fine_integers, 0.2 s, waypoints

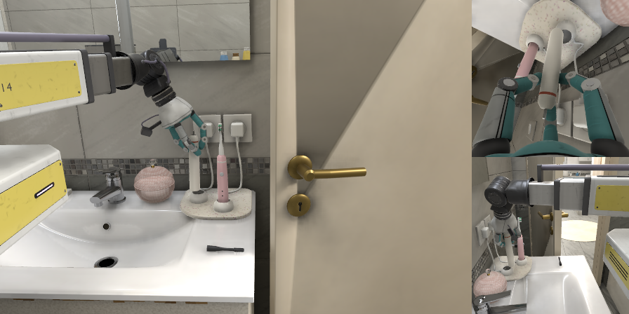R 311 556 170, 47 9 -88, -4 100 9, 16, tips 0 -19 146, 16 10 146, -7 5 141. Camera 475 -364 432, -6 95 -30, 100 6 -3
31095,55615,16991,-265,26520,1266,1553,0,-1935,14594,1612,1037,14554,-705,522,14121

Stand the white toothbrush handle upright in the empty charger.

31245,57235,17203,-220,26364,987,53,100,-822,14088,607,-262,13752,-793,511,14196
